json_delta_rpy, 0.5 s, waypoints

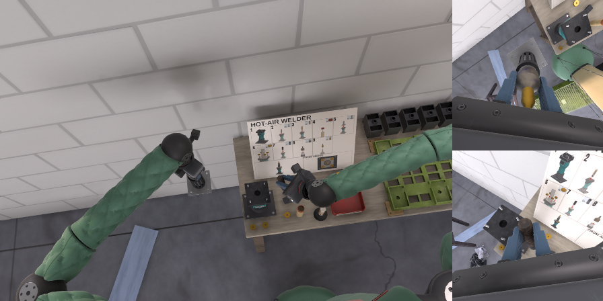R 592 -57 270, 59 39 -71, 54 -84 -1, 20. L 674 226 437, 0 -1 -100, -84 -54 0, 37. Camera 209 124 1621, 39 -2 -92, -32 -94 -11

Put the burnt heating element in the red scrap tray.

{"right": {"position": {"x": -17.4, "y": -117.0, "z": -60.9}, "rotation": {"roll": -21.5, "pitch": 29.0, "yaw": -5.6}, "grip": 0.10}, "left": {"position": {"x": 0.3, "y": 0.6, "z": 0.4}, "rotation": {"roll": -0.1, "pitch": 0.0, "yaw": 0.0}, "grip": 0.26}}
